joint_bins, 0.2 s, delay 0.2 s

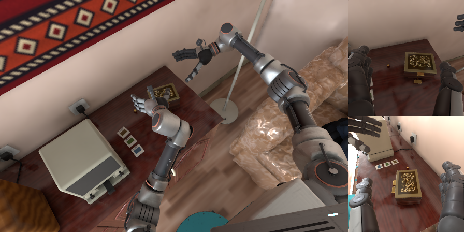R joints 65 43 -54 53 131 -75 10, 731 -315 994, 22 91 -36, 97 -24 0, 126, tips 0 -75 145, 23 74 147, 0 74 147, -23 74 147. L joints 35 -12 -53 91 -19 -76 133, 667 -109 1009, 84 -20 -50, -24 -97 0, 126, tips 0 76 145, 23 -74 147, 0 -74 147, -23 -74 147. Torso joints 714. Camera 188 72 1748, 41 -25 -88, -56 -83 -3

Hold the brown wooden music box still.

126 126 130 126 126 127 126 255 128 128 128 128 128 128 128 128 128 128 128 128 126 129 127 127 126 131 129 255 128 128 128 128 128 128 128 128 128 128 128 128 114
